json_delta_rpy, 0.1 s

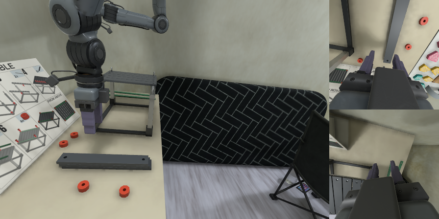R 373 -312 302, 20 -10 -98, -1 -100 10, 36. L 388 249 132, 0 0 -100, 37 93 0, 54. Base. Camera 393 688 381, -44 -80 -40, -89 44 12

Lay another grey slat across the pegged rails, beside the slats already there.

{"left": {"position": {"x": 3.6, "y": 6.5, "z": -4.5}}}
